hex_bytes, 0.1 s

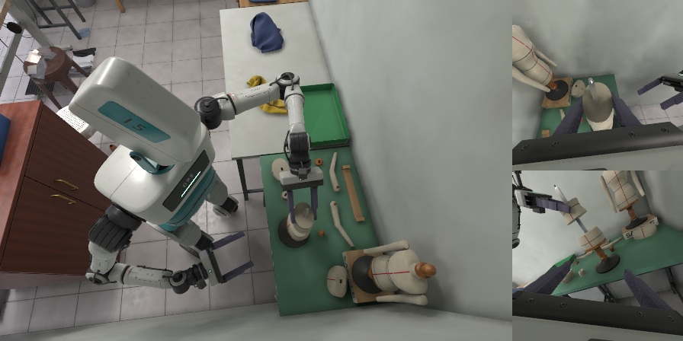R -62 1031 113, 88 18 44, 23 65 -72, 128. L 140 857 199, 11 70 -70, -99 0 -15, 61. Base. Camera 1950, -2 92 40, 100 2 0

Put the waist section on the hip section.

80080080080080080000076E80389280080080098E800800800
